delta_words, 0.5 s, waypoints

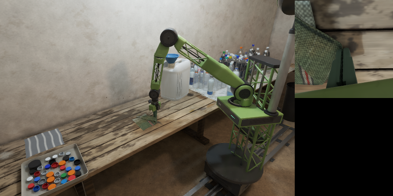R 38 874 1407, 0 100 0, 65 0 76, 2. Base. Camera 1569, -2 43 90, 100 4 0

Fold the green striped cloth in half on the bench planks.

R left 36 up 51 near 43 ccw 8 close 2 B500500500
